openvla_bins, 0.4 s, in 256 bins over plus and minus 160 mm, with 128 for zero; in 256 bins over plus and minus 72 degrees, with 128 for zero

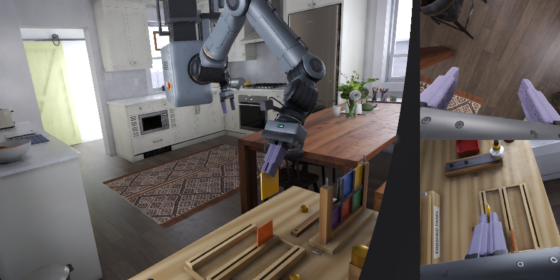R 144 73 681, -41 89 -18, -65 -15 75, 3. L 127 -199 1844, 20 96 20, -58 28 -77, 94. Base. Camera 520, -8 -96 -26

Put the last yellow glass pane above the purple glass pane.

191 96 146 128 128 128 0 128 128 128 128 128 128 255 128 128 128
